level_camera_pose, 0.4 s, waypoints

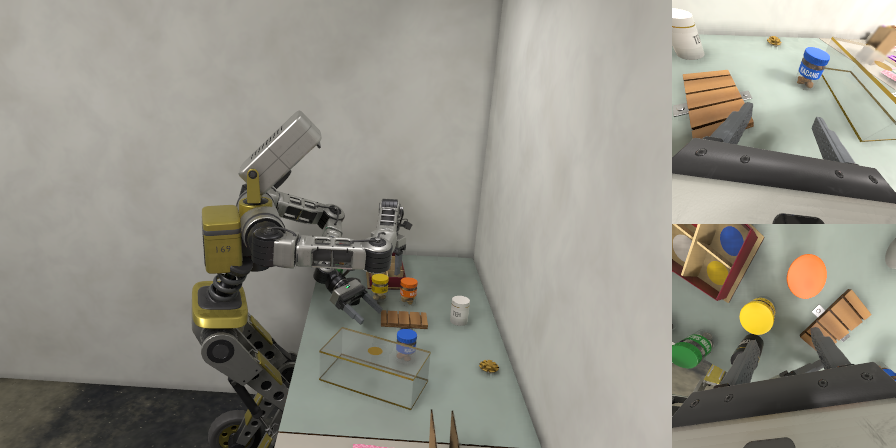R 185 798 1724, 1 100 0, 77 -1 -64, 72. L 120 881 1559, 69 40 -60, -65 -1 -76, 84. Base. Camera 938, 1 35 94, 100 -2 0
R546700681501600500577499436072 L530720640569540440435499424084 B500500500

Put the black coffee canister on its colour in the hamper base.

R552696663500600500577500436072 L527710655553572455435500424072
